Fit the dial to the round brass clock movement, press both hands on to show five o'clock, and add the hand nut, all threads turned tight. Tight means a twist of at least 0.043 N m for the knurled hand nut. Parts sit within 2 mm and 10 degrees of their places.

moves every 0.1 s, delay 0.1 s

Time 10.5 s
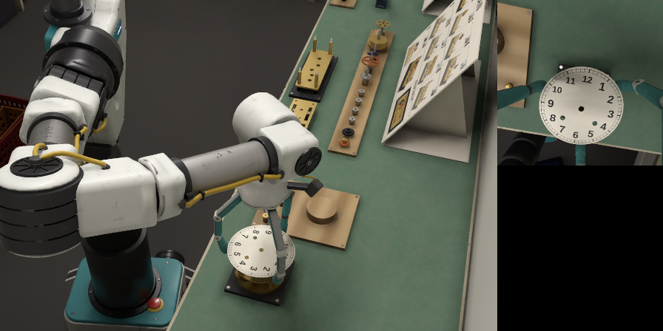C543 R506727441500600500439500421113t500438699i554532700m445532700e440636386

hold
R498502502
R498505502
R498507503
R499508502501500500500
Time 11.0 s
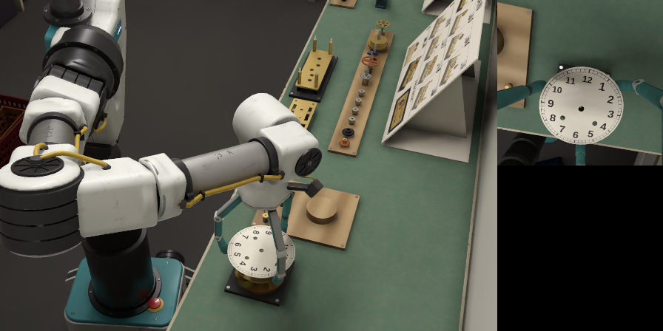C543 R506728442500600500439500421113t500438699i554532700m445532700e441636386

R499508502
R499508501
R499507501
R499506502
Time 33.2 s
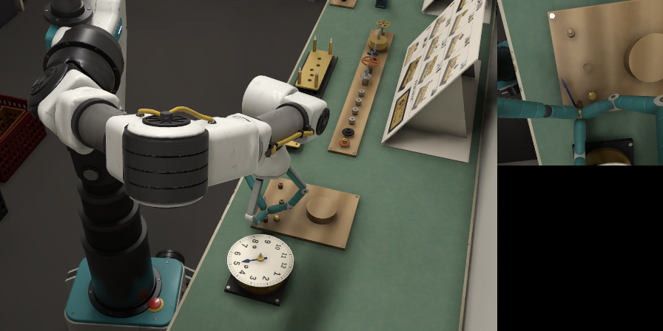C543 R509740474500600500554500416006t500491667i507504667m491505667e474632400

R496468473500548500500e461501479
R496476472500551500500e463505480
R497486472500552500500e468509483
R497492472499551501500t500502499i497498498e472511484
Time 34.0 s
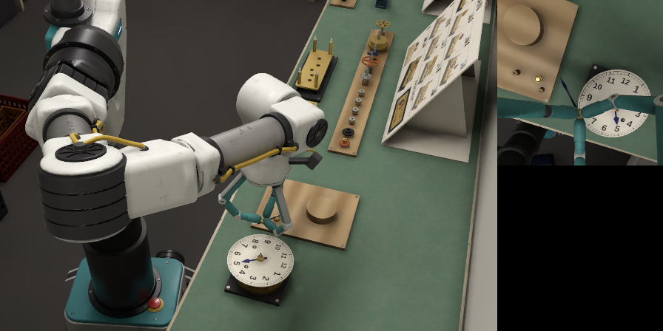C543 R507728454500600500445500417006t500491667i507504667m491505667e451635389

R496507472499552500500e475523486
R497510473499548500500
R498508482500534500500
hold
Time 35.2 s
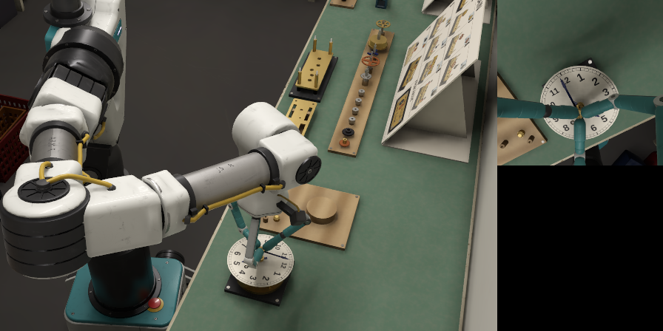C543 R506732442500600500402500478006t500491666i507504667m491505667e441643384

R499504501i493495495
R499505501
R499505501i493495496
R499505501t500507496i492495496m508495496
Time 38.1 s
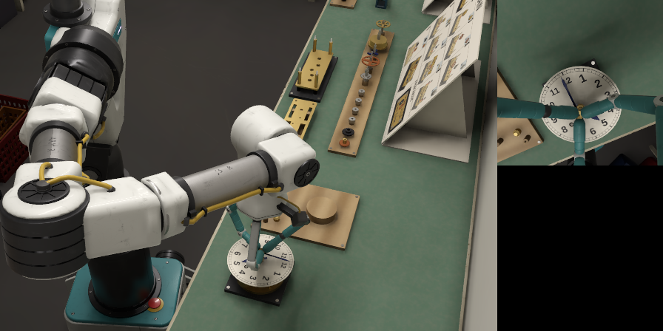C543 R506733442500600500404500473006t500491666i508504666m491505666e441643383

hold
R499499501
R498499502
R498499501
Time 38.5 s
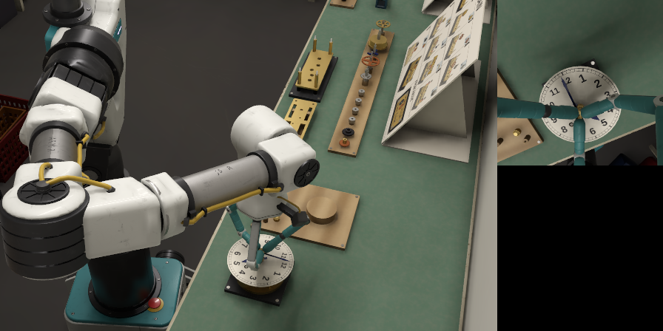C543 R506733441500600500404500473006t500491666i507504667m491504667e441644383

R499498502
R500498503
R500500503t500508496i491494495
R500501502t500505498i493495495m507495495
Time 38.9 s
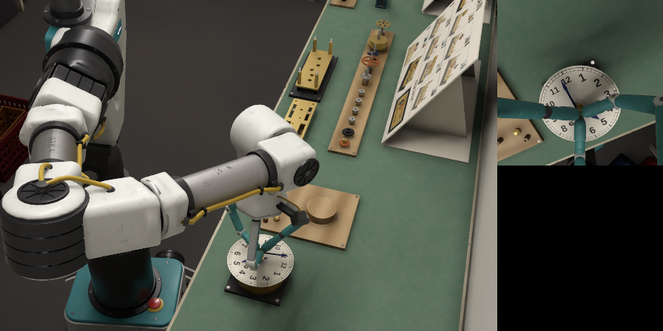C543 R506733442500600500404500473005t500493664i508504668m491505668e441643383

R500502502t500505498i491494495m509494494
R500502502t500506498i490493494m510494493
Rt500506497i489493493m511493492
Ri489493494
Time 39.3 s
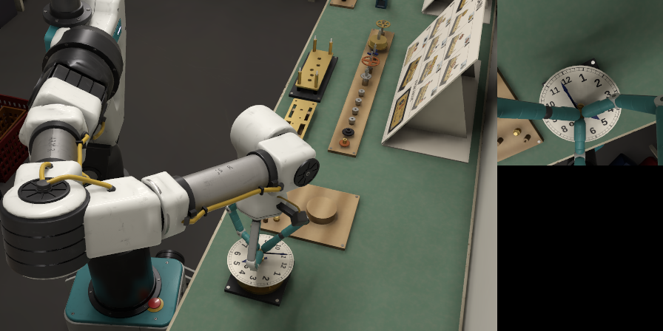C543 R506733442500600500404500473005t500493664i509504667m490505668e441643384

R502500503m512493492
R500500501t500506498
hold
hold
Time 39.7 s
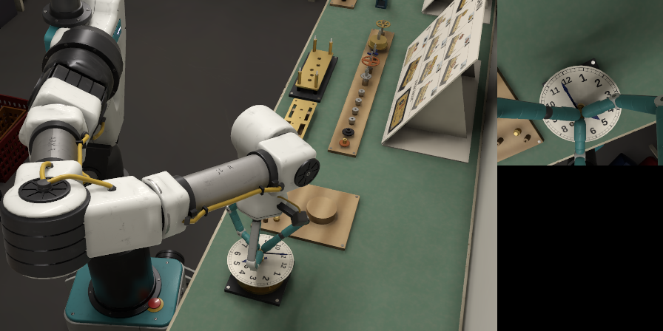C543 R506733442500600500404500473005t500493664i508505667m490505668e442643384

R500502501i488493493
hold
hold
R500502502
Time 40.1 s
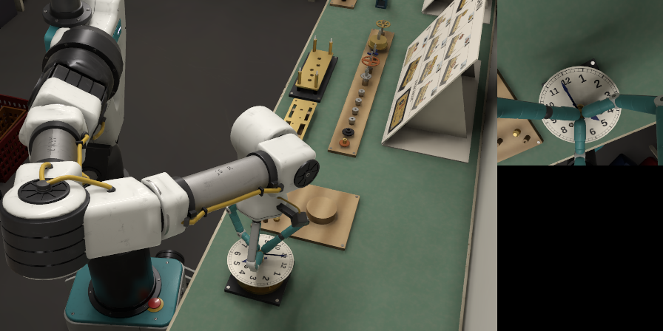C543 R506734441500600500404500473005t500493665i508504668m490505668e441643384

hold
R499501502
R499502501t500505498m513493491
R499502501501500500500
R499502501
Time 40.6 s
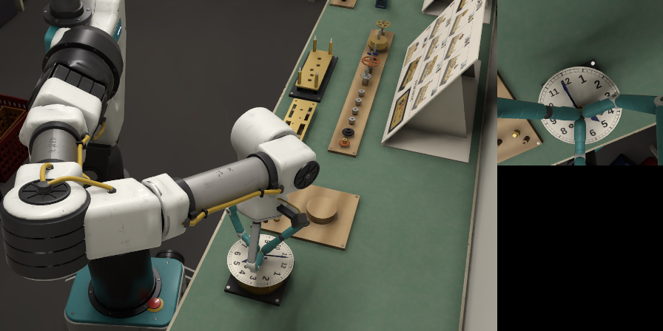C543 R506734441500600500404500473005t500493665i509504668m490505668e441643383

R499502501501500500500
Rt500503499i490496494m510496493
R499501502i491496495m510496494
R499501501
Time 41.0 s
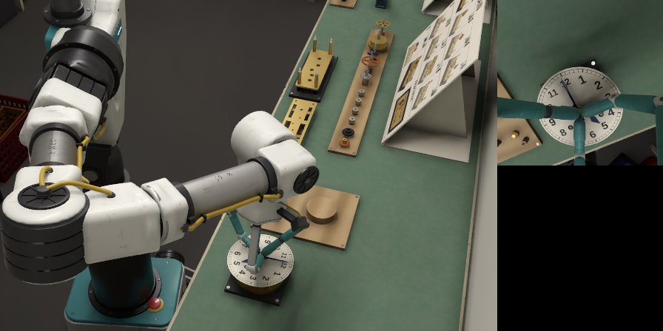C543 R506735441500600501404501473006t500492666i508504668m490505667e441645383

R499502501i490496494
R500503501t500505498i489496494m511496494
R500503501501500500500t500506497i488495493m512495493
R499504501i487495493m513495492
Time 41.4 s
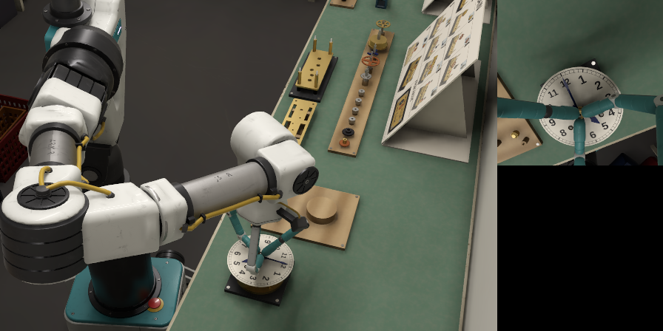C543 R506735441500600501404501473006t500492666i508504667m490505667e441645383

R499503501i488495493
R499502501
hold
hold
R499499501
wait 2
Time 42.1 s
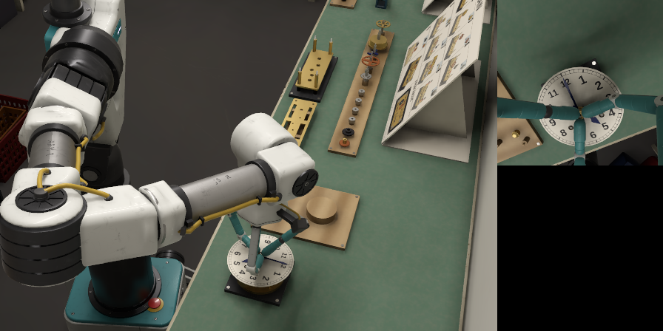C543 R506735441501600502404501473006t500493666i508504667m490505667e440646383

hold
hold
R499499501500497500500t500504498i489496494m511496494
R499499501500495500500t500503499i490497495m510497495
R500500501500495499500
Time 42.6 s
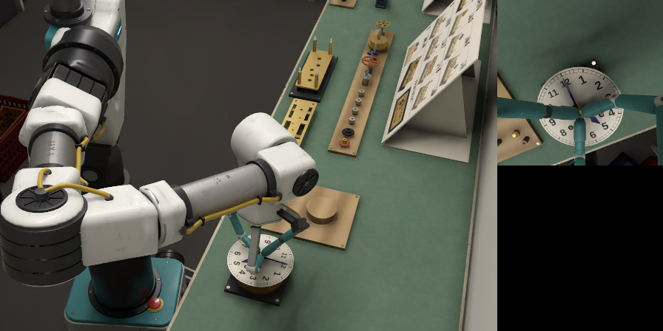C543 R506735441500600502404501471006t500492666i508504667m490505667e440645383

hold
hold
Rt500504498i488496494m511496494
Rt500505498i487495493m513496493
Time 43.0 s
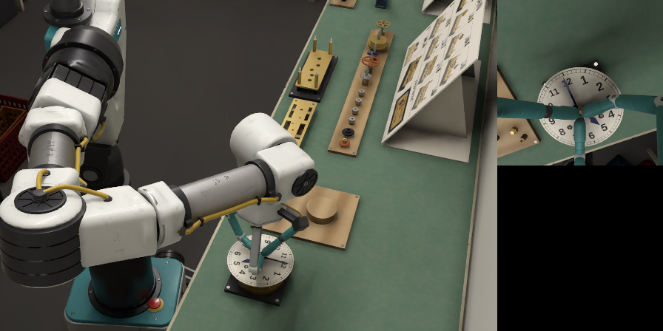C543 R506735441501600502405502468006t500493666i508504667m490505667e440646383

Rt500506497
R499502501
R499505501
R499508501
R499510501
R499512501
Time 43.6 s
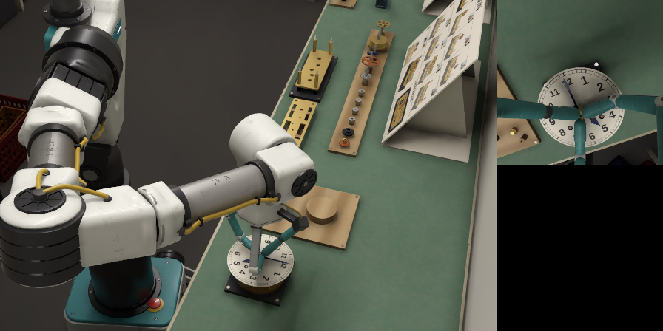C543 R506736441501600502405502468006t500493665i508505666m490506666e440646383

R499512501500500501500t500506497i488493494m511493495
R499512501
hold
R499512501
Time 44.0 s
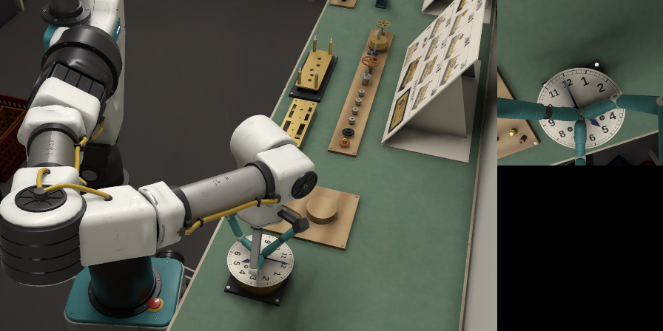C543 R506736441501600503405502468006t500493663i509505665m490506664e440646383

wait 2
R500503501
R499505501
R499503502
R499501502
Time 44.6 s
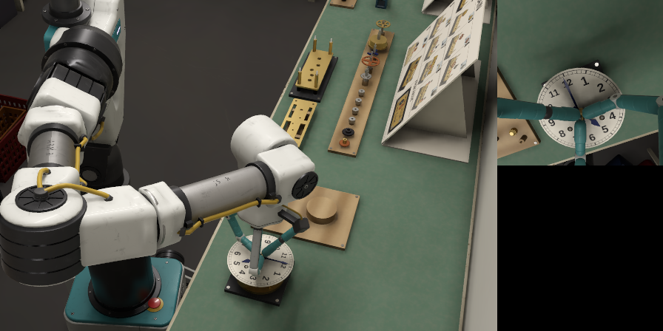C543 R506736441501600503405502468006t500493664i509505665m490506665e440646383

R499498502
R499497502
R499497502
R499497502
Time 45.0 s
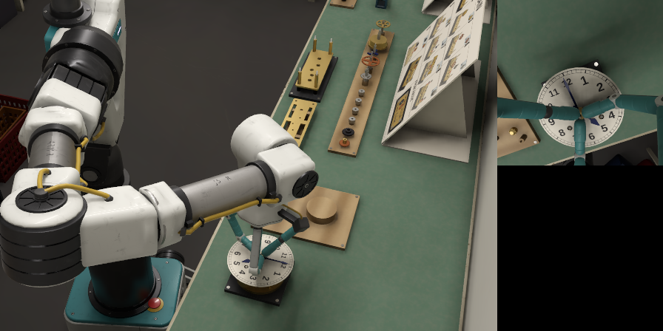C543 R506736441500600503405501468006t500493665i508504667m490505667e440645383

hold
hold
Rt500504498i494497497m506497497
Rt500500499i499500500m501500500
Rt500499500i501500500m499500500
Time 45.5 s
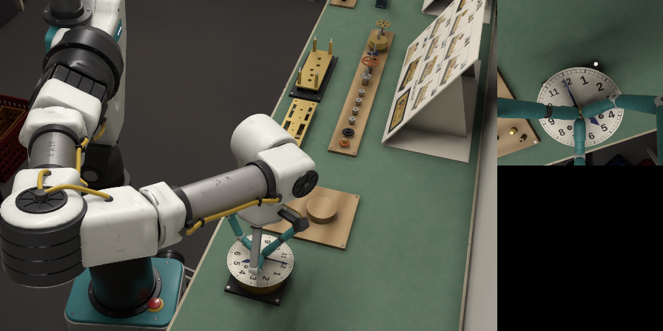C543 R506735441501600503405501468006t500493666i509504667m491505667e440645383

Rt500498500i502501500m498501500
Rt500497501m497501500
Rt500496500i503502500m497502500
Rt500494501i504503500m497502500
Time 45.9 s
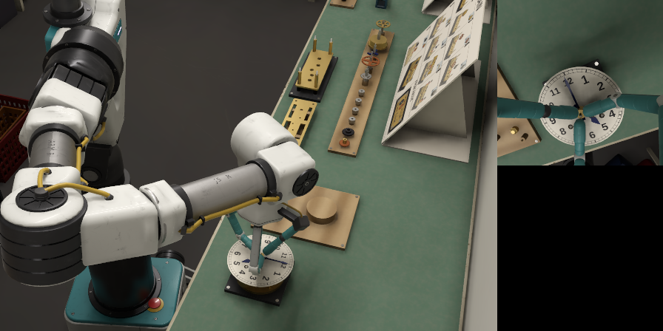C543 R506735442501600503405501468010t500490666i510505667m488506667e440645383

Rt500494501i504503500
hold
Rt500498501m499501500
R500495502500498500500
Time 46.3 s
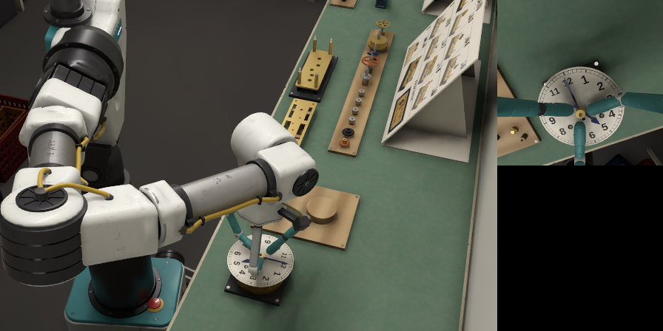C543 R506735442501600503405501468020t500484667i514508667m486508667e440645383

R500488505500494500500
R502485511499483499500
R504487519499469499500
R506492526499457499500
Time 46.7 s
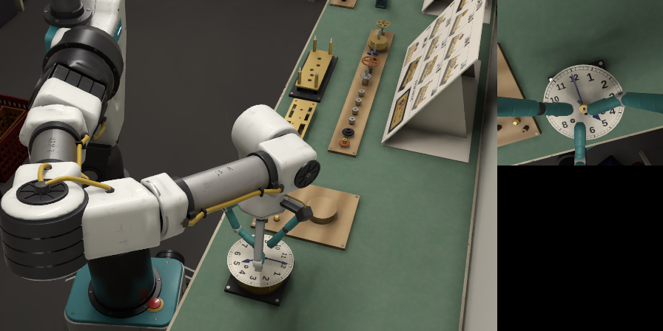C543 R507732443501600502410502456021t500483667i515508667m485508667e441643383

R507495529499452500500e525485510
R507497530499450499500e526487512
R506498530500450499500e525489512
R506498530500450499500e525490513
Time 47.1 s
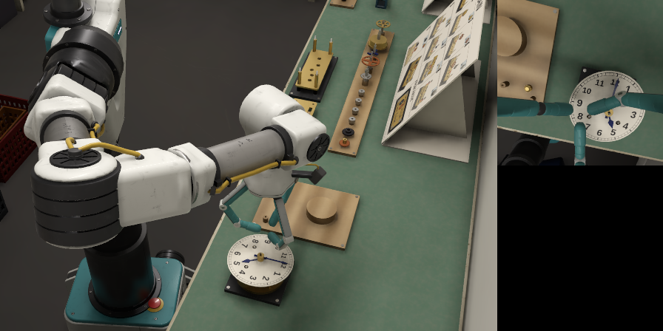C543 R509730453500600501449501414021t500483667i515508667m485508667e450636388

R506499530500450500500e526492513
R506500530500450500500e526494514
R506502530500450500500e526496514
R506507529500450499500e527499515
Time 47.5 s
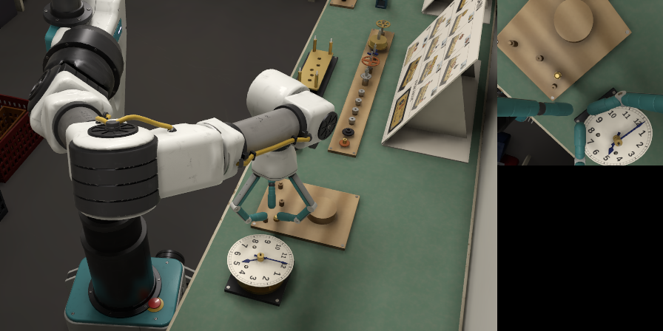C543 R512730463500600500508500400021t500483667i515508667m485508667e461631394

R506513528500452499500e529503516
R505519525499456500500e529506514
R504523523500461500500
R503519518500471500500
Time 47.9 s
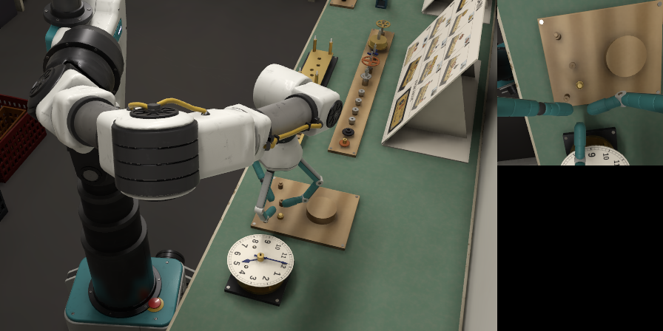C543 R514737473500600499565500424021t500483667i515508667m485508667e475631402

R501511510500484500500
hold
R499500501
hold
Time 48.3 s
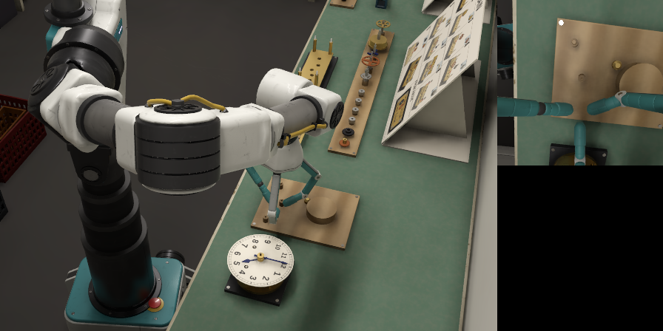C543 R515740476500600499575500434021t500483667i515508667m485508667e478631404

hold
R510499509500503499500
R520499517501506499500
R527500523501508500500
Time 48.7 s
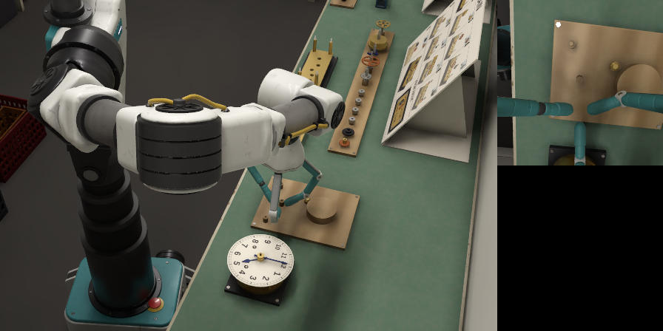C543 R517740477500600499574499433021t500483667i515508667m485508667e479631405

R529500525500509500500
R528499524500510499500
R527499523500509499500
R518499516501506499500
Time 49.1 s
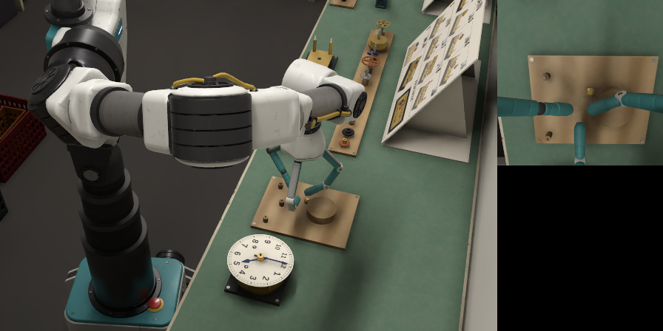C543 R528740486500600500565500424021t500483667i515508667m485508667e490629416

R509499509
hold
hold
hold
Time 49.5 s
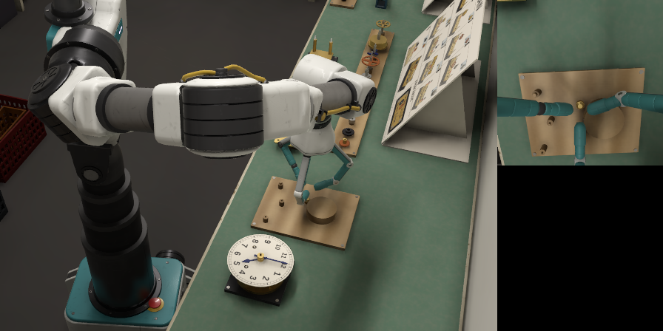C543 R531740488500600501563500422021t500483667i515508667m485508667e491629418

R498505501
R497511502499499500500e505510499
R497515502e506511499
R498515502e506511500
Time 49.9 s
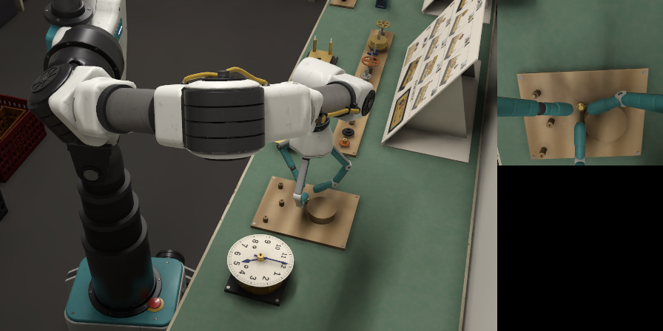C543 R530743488501600500563500423021t500483667i515508667m485508667e492630418

R499513501e504507500
R499511501
hold
hold
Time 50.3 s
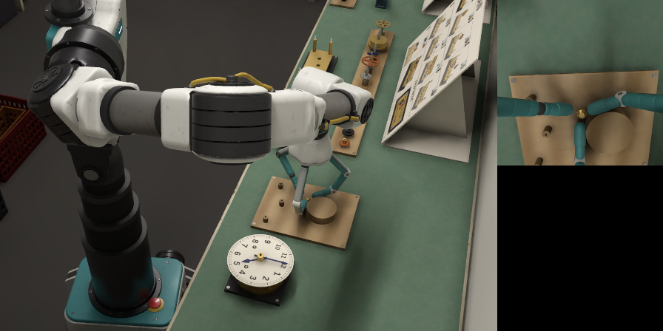C543 R530747488500600500564500423021t500483667i515508667m485508667e494633418

R499500501
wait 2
Rt500505500i496498500m504498500
hold
Rt500505500i496498500m504498500
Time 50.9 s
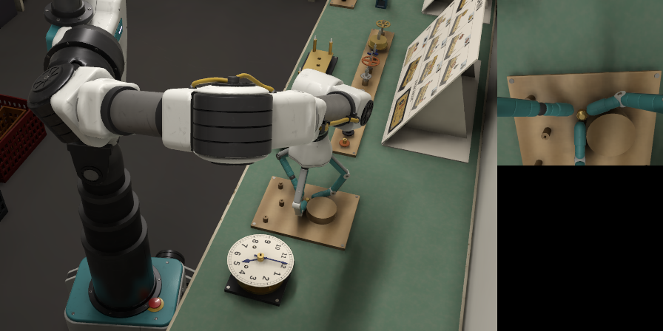C543 R530748488500600500564500423016t500486667i513507667m487507667e494633419

Rt500505500i496497500m504498500
Rt500505500i496497500m504498500
Rt500505500i499500500m501500500
Rt500501499i498500498m502499498
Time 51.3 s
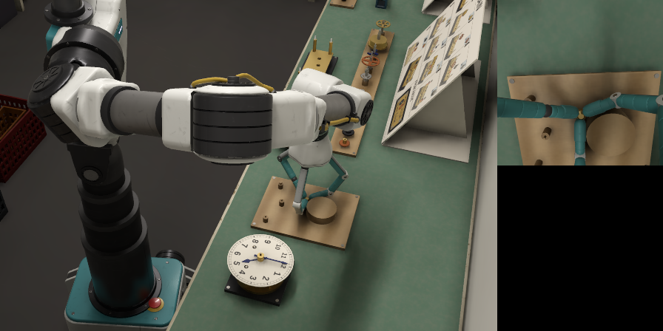C543 R530748488500600500564500423007t500492668i510505668m490506668e494633419

Rt500502498i495498497m505497497
R499498501t500501498
R499494501i496498498m504498498
R499489501
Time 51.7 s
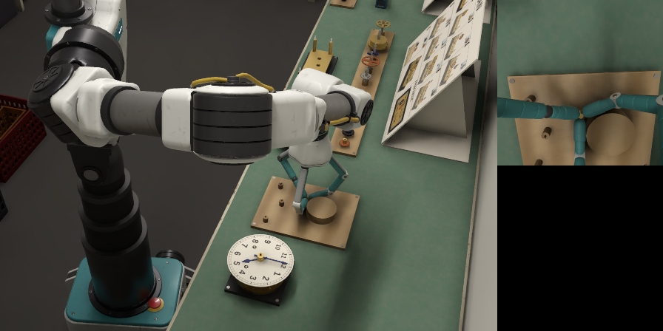C543 R530748488500600500564500423006t500493666i509505667m491505667e494633419

R499485501
R496478496500497500500m504499498
R492468486500490500500
R486461474500482500500
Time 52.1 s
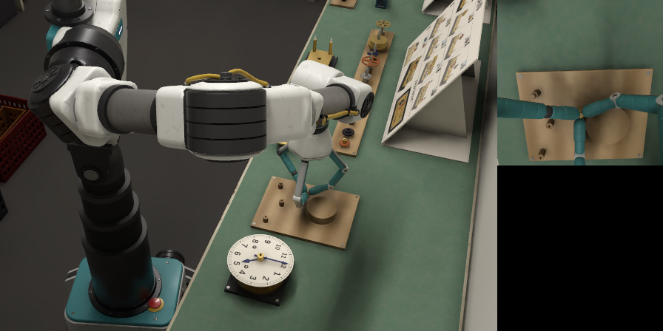C543 R530742487500600500565500424006t500493666i509505667m491505667e492631418

R480458464500475500500
R475465455500469500500e449509453
R472477449500465501500e446520451
R470489445499462501500t500500501i495499498m505499498e444528452
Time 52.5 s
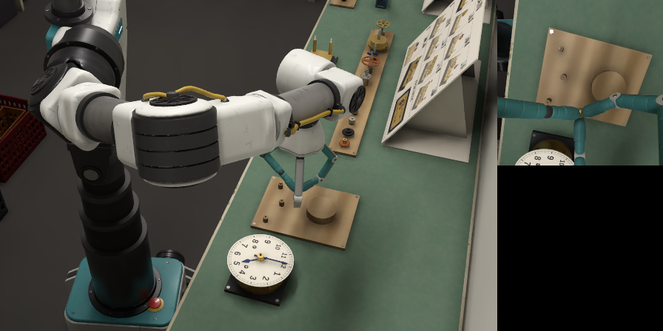C543 R523729474501600501586500448006t500493666i509505667m491505667e478629405

R470496443499460501500e442533456
R471500447499462500500e442535462
R473504452499466500500t500501499i497499498e446537469
R477507459499470501500m503499498e454537476
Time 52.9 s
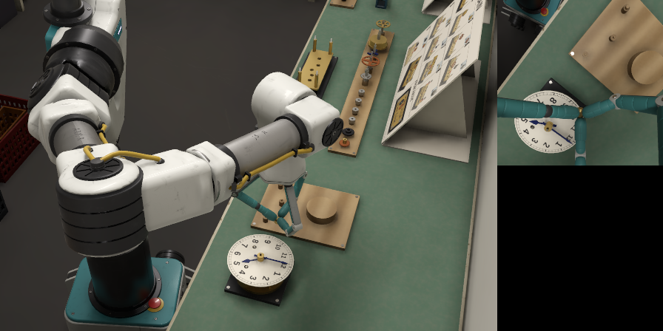C543 R511728452501600501600499497006t500492667i508505667m492505667e452643386

R481509465499474501500
R486508475499481500500
R491504487
R496501497499496500500
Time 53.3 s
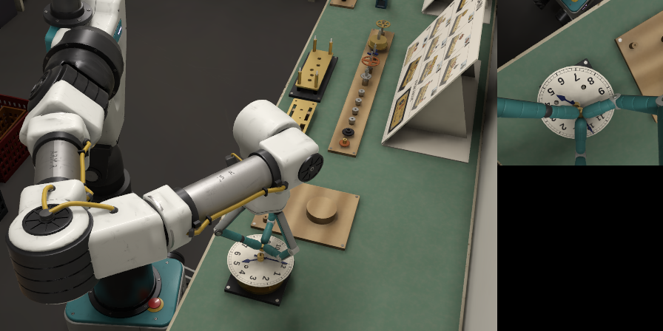C543 R506731442500600501598499521006t500492667i508505667m492505667e442652382

R499499501
hold
Ri497498498
R499500501t500504498i495497497m505497497
R499501501499500500500t500505497i494496496m506496496
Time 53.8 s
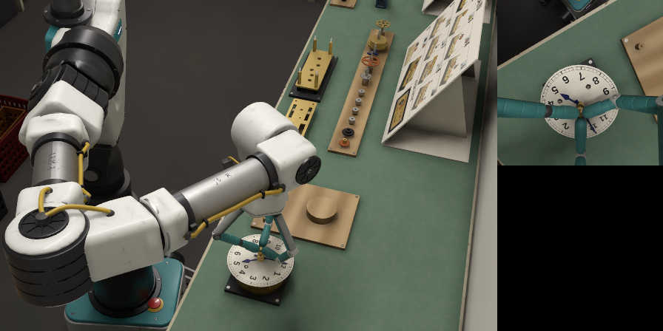C543 R506731441500600501597500523006t500492667i508505667m492505667e441653381

R499503501
R499504501
R500504501
R500503501
